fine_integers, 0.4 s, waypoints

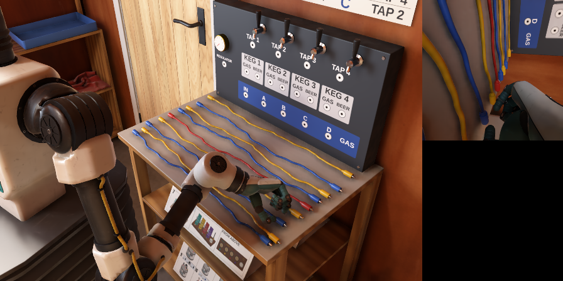R 351 -446 21, -18 -74 -65, 97 -24 0, 14, tips 17 26 107, 17 68 108, 6 43 74, -10 40 66, -22 39 60. Base. Camera -286 -721 754, 65 49 -58, 58 -81 -4
35061,-44563,2057,19442,15137,-8890,1415,1696,2632,10668,1732,6752,10752,625,4343,7391,-1009,4027,6594,-2162,3894,5956,0,0,0

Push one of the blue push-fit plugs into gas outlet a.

35006,-44648,157,19176,15047,-9135,1371,1687,2623,10600,1670,6751,10775,694,4356,7405,-1017,3987,6524,-2139,3893,5964,-14,4,-1
